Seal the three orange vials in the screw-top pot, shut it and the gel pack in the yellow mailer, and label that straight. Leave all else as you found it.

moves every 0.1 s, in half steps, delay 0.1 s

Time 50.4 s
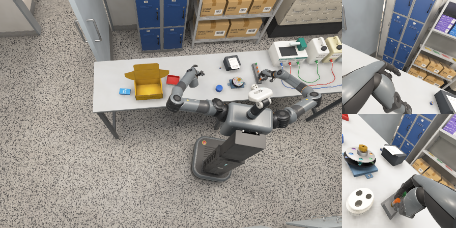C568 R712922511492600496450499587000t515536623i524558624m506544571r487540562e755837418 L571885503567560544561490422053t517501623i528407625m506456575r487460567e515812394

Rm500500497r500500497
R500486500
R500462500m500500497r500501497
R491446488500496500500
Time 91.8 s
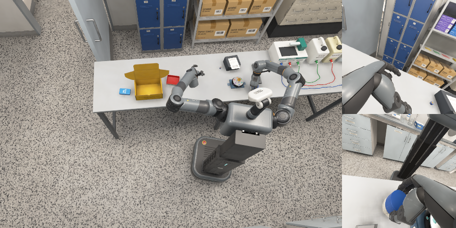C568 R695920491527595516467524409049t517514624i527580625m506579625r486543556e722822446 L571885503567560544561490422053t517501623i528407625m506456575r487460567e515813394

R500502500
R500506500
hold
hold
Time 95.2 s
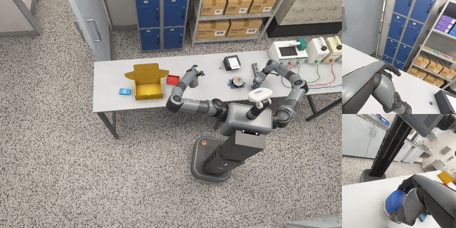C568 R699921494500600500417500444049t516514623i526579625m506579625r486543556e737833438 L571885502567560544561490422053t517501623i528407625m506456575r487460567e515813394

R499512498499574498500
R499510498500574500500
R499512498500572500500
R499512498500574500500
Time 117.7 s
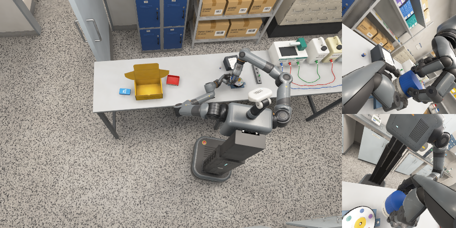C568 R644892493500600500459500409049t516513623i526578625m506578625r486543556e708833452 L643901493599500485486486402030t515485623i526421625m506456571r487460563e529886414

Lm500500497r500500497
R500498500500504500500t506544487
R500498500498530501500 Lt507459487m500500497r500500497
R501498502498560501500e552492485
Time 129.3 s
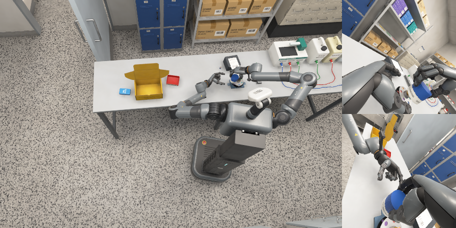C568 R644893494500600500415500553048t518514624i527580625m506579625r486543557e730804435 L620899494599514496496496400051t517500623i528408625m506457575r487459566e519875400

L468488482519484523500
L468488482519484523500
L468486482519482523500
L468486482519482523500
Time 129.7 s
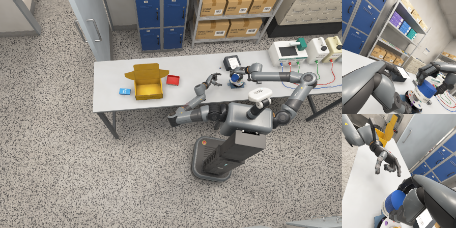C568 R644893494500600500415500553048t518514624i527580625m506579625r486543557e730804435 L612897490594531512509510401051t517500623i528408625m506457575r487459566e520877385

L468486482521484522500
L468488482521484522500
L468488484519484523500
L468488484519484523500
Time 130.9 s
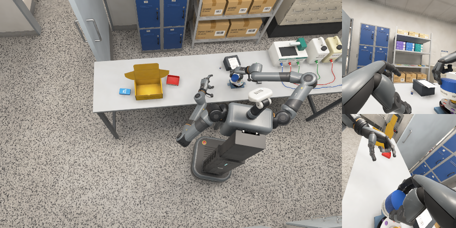C568 R644893494500600500415500553048t517514624i527580625m506579625r486543557e730804435 L594892484567553552526549417051t517500623i528408625m506457575r487459566e536883356

hold
hold
L501500497
L503500497
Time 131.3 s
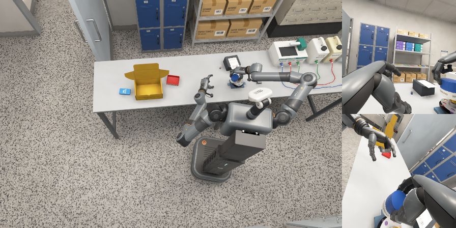C568 R644893494500600500415500553048t515514623i527579624m506579625r486543557e730804435 L595892484567553552526549417051t517500623i528408625m506457575r487459566e536883356

Rt506541487i498479496m500480494
hold
hold
R500498500 L500498500
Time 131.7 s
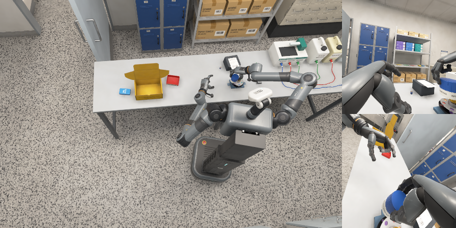C568 R644893494500600500415500553049t515514623i527579624m506579625r486543557e730804435 L595892483567553552526549417051t517500623i528408625m506457575r487459566e536883356

R500486500e498484501 L500486500e493482505
R500468500t506542487i498478496e498466501 L500470500e495464504
R499456498e500456500 L500456500e498456501
R499450498e501454497 L500450500e496454501
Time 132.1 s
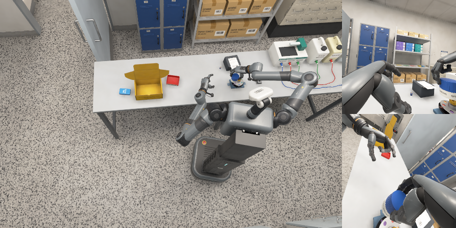C568 R644888494500600500415500553049t516514624i527580625m506579625r486543557e730798435 L595888483567553552526549417051t517500623i528408625m506457575r487459566e535877357

R502450499e501456497 L500450500e496454501
R500458500e500458500 L500460500e502458499
R500476500e499470503 L500476500e508470497
Le506488498
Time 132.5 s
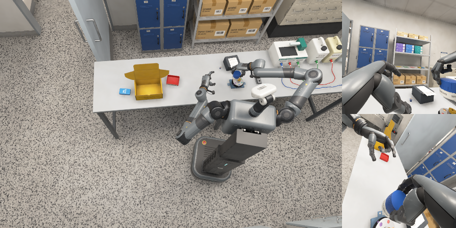C568 R644878494500600500415500553049t516514624i527580625m506579625r486543557e730790435 L595878483567553552526549417051t517500623i528408625m506457575r487459566e535869357

hold
hold
hold
hold
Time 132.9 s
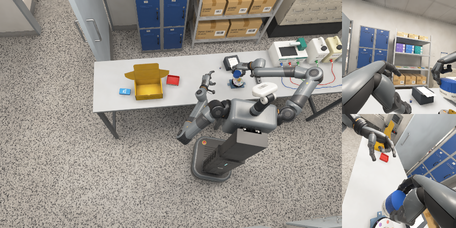C568 R644878494500600500415500553049t516514624i527580625m506579625r486543557e730790435 L595878484567553552526549417051t517500623i528408625m506457575r487459566e535868357

hold
R500498500 B499500498
B498500495
B497500492
B497500489
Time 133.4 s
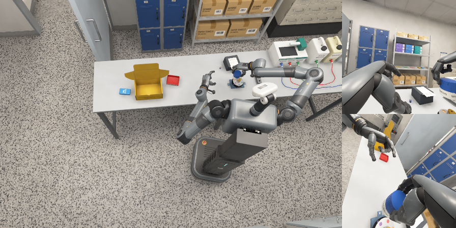C568 R645878493500600500416500554049t516514624i527580625m506579625r486543557e730790434 L596878483567553551525549416051t517500623i528408625m506457575r487459566e535868357

B496500487
B495500486
Rt507542487 B495500485
B494500484
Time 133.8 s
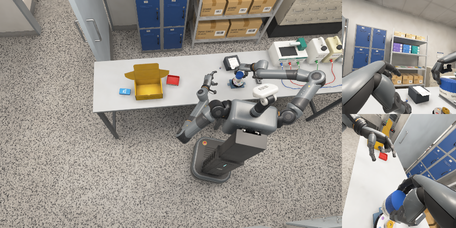C568 R650878490500600500418500557049t517514624i527580625m506579625r486543557e733790427 L600878483570553548521549415051t517500623i528408625m506457575r487459566e534868359

B494500483
B494500483
Rt504543486m500480494 B494500483
B494500484
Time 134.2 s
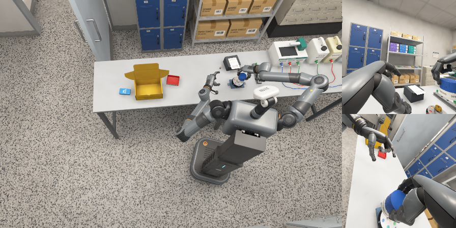C568 R655878487500600500421500561049t519514624i527580625m506579625r486543557e735790422 L605878482572553545518549415051t517500623i528408625m506457575r487459566e534868361

B495500485
B496500487
B496500488
B496500490
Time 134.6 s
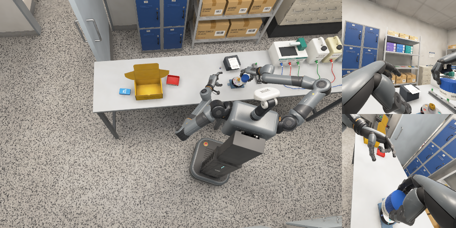C568 R661878484500600500424500565049t518514624i527580625m506579625r486543557e737790413 L610878481574553542514549414051t517500623i528408625m506457575r487459566e533868364

B497500493
B499500496
hold
B499500499
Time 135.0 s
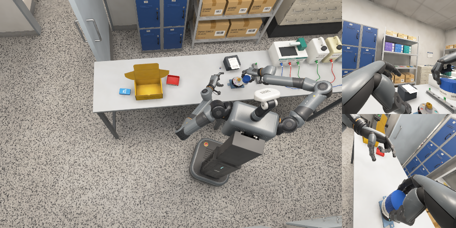C568 R662878483500600500425500566049t518514624i527580625m506579625r486543557e738790411 L612878480574553541512549414051t517500623i528408625m506457575r487459566e533868365

B498500497
B498500494
Rt503543485i498477495 B497500490
B496500488
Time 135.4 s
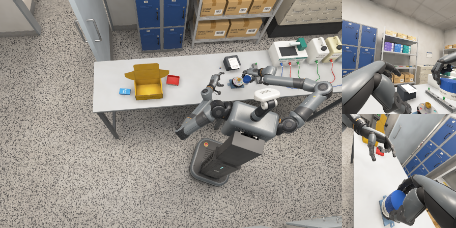C568 R664878481500600500426500567049t518514624i527580625m506579625r486543557e738790409 L613878480575553539511549413051t517500623i528408625m506457575r487459566e533868365

B495500486
B495500485
B495500484
B494500483
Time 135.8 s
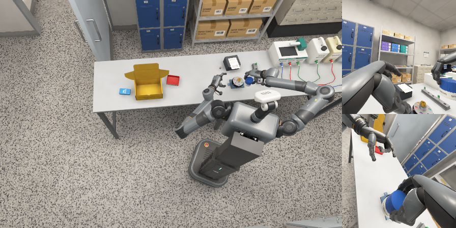C568 R668878478500600500428500570048t516514623i527580625m506579625r486543557e739790404 L618878479576553537508549413051t517500623i528408625m506457575r487459566e532868367

B494500483
B494500483
B494500484
B495500485
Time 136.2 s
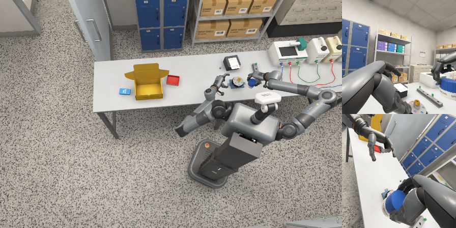C568 R674878473500600500432500574048t516514623i527580625m506579625r486543557e741790394 L623878477578553532503549413051t517500623i528408625m506457575r487459566e532868370

B495500487
B496500489
B497500491
B498500493
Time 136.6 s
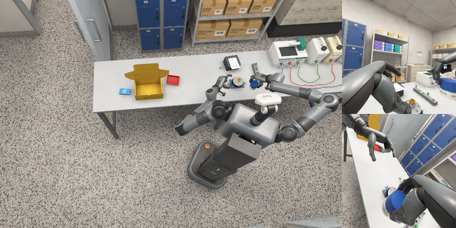C568 R677878470500600500435500576048t516514623i527580625m506579625r486543557e741790388 L627878475579553529500549413051t517500623i528408625m506457575r487459566e532868372

hold
B499500498
B499500498
B498500496
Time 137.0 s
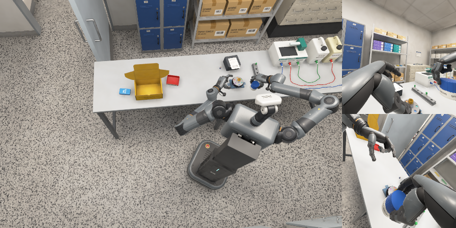C568 R678878469500600500436500577048t516514623i527580625m506579625r486543557e741790387 L628878475580553529499549413051t517500623i528408625m506457575r487459566e532868373

B498500494
B497500491
B496500488
B495500486
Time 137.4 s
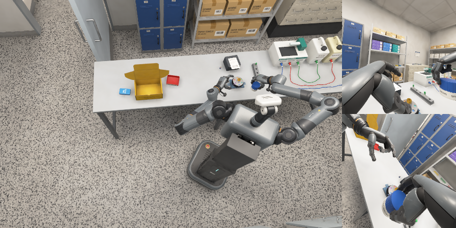C568 R680878468500600500437500578048t516514623i527580625m506579625r486543557e742790384 L630878474580553527497549413051t517500623i528408625m506457575r487459566e532868374

B495500485
B494500484
Rt506543486m500479493 B494500483
B494500483
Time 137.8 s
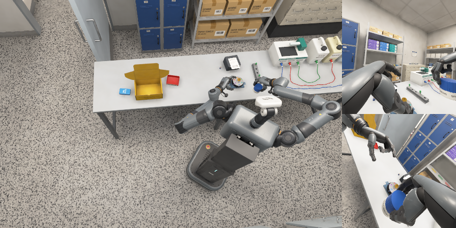C568 R684878462500600500442500581048t516514623i527580625m506579625r486543557e742790375 L635878471582553523492549413051t517500623i528408625m506457575r487459566e532868377

B494500483
B494500484
B495500485
B496500487
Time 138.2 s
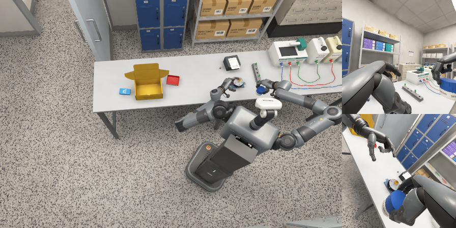C568 R688878457500600500446500584048t517514624i527580625m506579625r486543557e742790368 L639878469583553519488549414051t517500623i528408625m506457575r487459566e532868379

B496500489
B497500491
B498500494
B499500496
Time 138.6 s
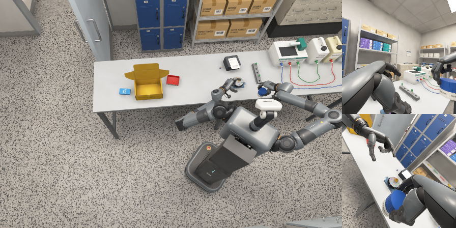C568 R691878454500600500448500585048t517514624i527580625m506579625r486543557e741790363 L642878467583553516486549414051t517500623i528408625m506457575r487459566e532868381

hold
B499500498
B498500497
B497500493
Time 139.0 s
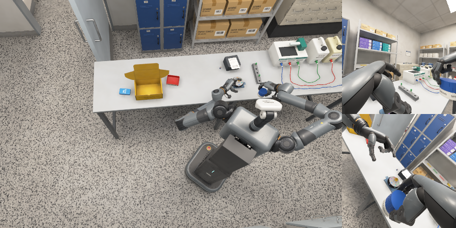C568 R691878454500600500449500586048t517514624i527580625m506579625r486543557e741790362 L643878467583553516485549414051t517500623i528408625m506457575r487459566e532868381

B497500490
B496500488
B495500486
B494500485
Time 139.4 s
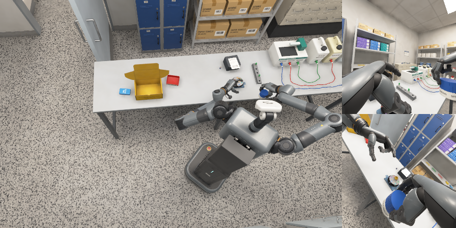C568 R694878450500600500451500587048t517514624i527580625m506579625r486543557e741790357 L646878465584553513482549415051t517500623i528408625m506457575r487459566e532868383

B494500483
B494500483
B494500483
B495500484
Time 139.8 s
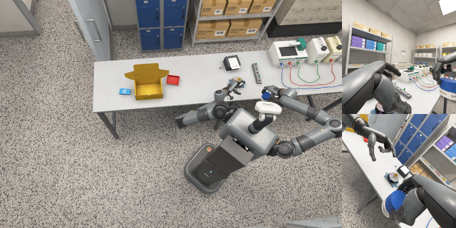C568 R697878444500600500456500590048t517514624i527580625m506579625r486543557e740790349 L650878461584553509478549416051t517500623i528408625m506457575r487459566e532868385

B495500485
B495500485
B495500487
B496500489
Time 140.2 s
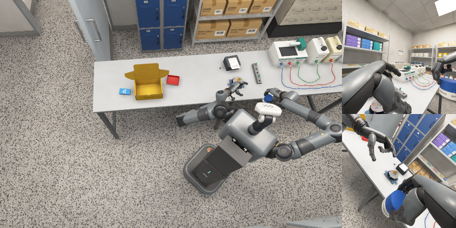C568 R700878439500600500460500592048t517514624i527580625m506579625r486543557e738790342 L654878459585553505474549417051t517500623i528408625m506457575r487459566e533868388

B497500492
B498500494
B499500496
hold
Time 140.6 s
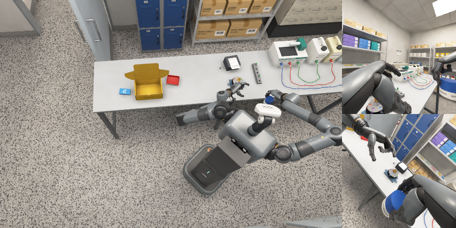C568 R702878437500600500462500592048t517514624i527580625m506579625r486543557e738790339 L656878457585553503473549417051t517500623i528408625m506457575r487459566e533868389

B499500498
B498500496
B497500493
Rt504543486 B496500490
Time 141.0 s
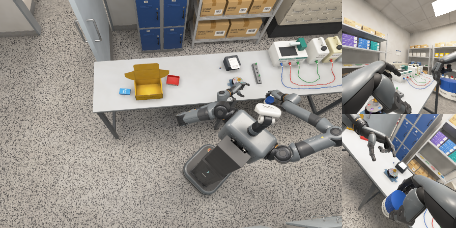C568 R702878436500600500463500593048t517514624i527580625m506579625r486543557e737790337 L657878456585553502472549417051t517500623i528408625m506457575r487459566e533868389

B496500488
B495500486
B495500484
B494500483
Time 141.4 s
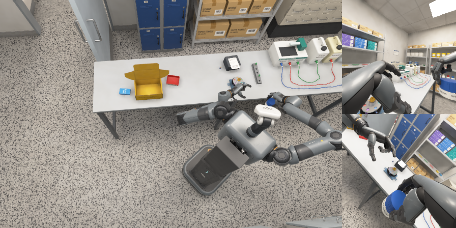C568 R705878431500600500467500594048t517514624i527580625m506579625r486543557e735790331 L660878453585553499468549419051t517500623i528408625m506457575r487459566e534868391

B494500483
B494500483
B494500484
B494500484
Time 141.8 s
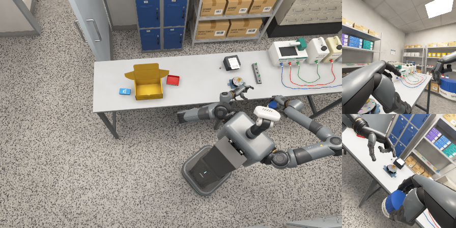C568 R707878424500600500472500596048t517514624i527580625m506579625r486543557e733790323 L664878449585553495464549420051t517500623i528408625m506457575r487459566e535868394

B495500486
B496500487
B497500490
B497500492
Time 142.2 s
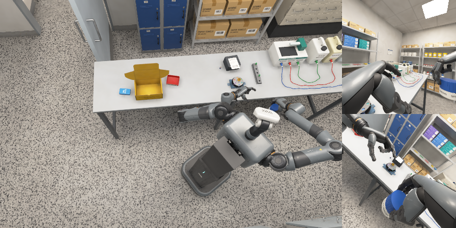C568 R709878420500600500475500597048t517514624i527580625m506579625r486543557e731790318 L666878446584553491461549422051t517500623i528408625m506457575r487459566e536868396

B498500494
hold
B499500499
B499500498
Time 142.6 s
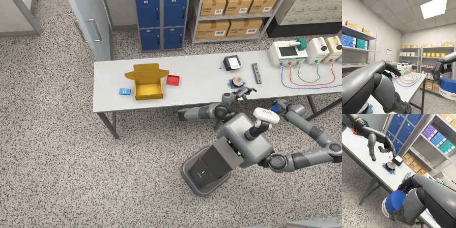C568 R710878418500600500476500597048t517514624i527580625m506579625r486543557e730790316 L667878445584553490460549422051t517500623i528408625m506457575r487459566e536868396

B498500495
B497500492
B496500489
B496500487
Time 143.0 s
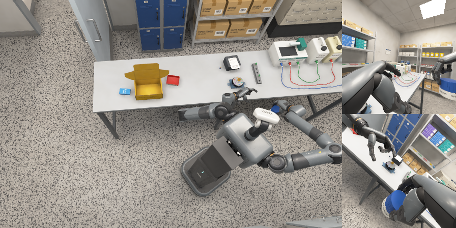C568 R710878416500600500478500598048t517514624i527580625m506579625r486543557e729790313 L669878444584553489459549423051t517500623i528408625m506457575r487459566e536868397

B495500486
B495500485
B494500483
B494500483
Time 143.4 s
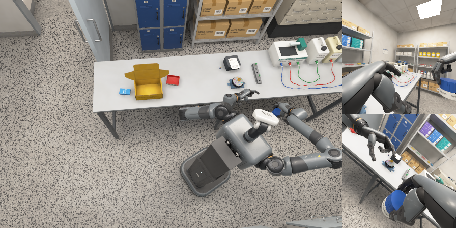C568 R712878410500600500483500599048t517514624i527580625m506579625r486543557e726790306 L672878440583553485455549425051t517500623i528408625m506457575r487459566e537868399

B494500483
B494500484
B494500484
B495500486
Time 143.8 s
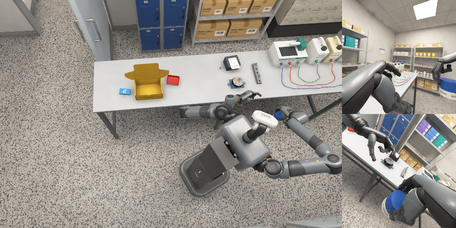C568 R714878403500600500488500599048t517514624i527580625m506579625r486543557e722790299 L675878435582553481452549427051t517500623i528408625m506457575r487459566e539868402

B496500488
B497500490
B497500492
B498500495
